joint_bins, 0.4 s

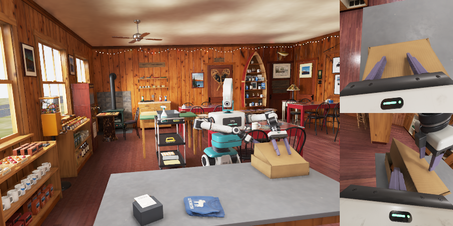R joints 102 38 -107 107 -107 20 19, 553 34 142, 46 74 -49, 87 -47 12, 0. L joints 104 8 -104 52 -93 61 39, 732 52 142, 57 -9 -82, -16 -99 0, 75. Torso joints 253. Base. Camera 1983 -1166 672, -95 28 -13, 29 96 -4

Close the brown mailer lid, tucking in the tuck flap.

118 129 134 132 100 131 143 0 127 129 127 130 127 127 130 149 128 128 128 128
